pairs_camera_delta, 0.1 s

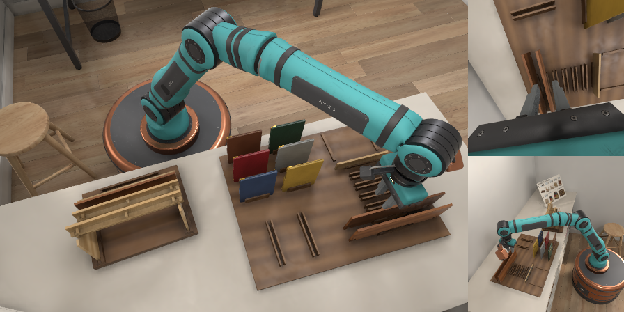R 355 99 827, 1 51 86, -27 -83 49, 26. Base. Camera 930, -1 -50 -86

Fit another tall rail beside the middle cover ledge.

position x=+28 y=+20 z=+30 rotation rx=+0.0 ry=+0.2 rz=-0.2 | base forward=+0 left=+0 turn_left=+0.0
